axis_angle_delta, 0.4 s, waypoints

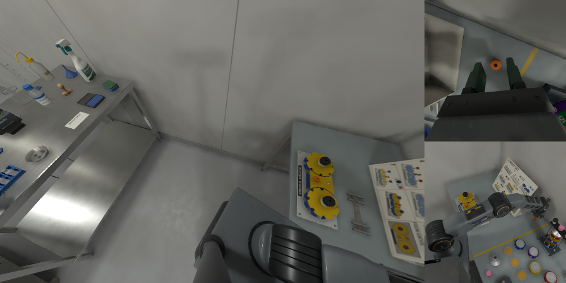R 268 -640 916, 24 -24 -94, -71 -71 -1, 42. Base. Camera -4 204 1600, 43 28 -86, 55 -84 0

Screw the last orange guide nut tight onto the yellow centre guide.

position: 0.4 0.0 -3.9; rotation: 0.98 0.22 -0.01 0.1
